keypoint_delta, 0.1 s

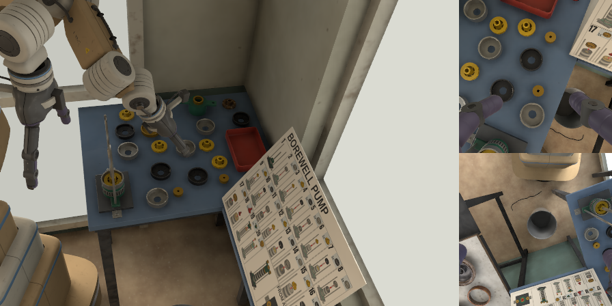R -235 637 547, 0 100 0, 14 0 99, 126, tips 0 -74 146, 0 74 147. L -33 858 784, 32 91 27, 64 0 -77, 63, tips 0 40 146, 0 -39 146. Base. Camera 1080, 8 75 66, 99 -11 0

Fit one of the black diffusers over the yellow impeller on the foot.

R500500500 L494549515499501510477501502t500500500i500500500 B500500500
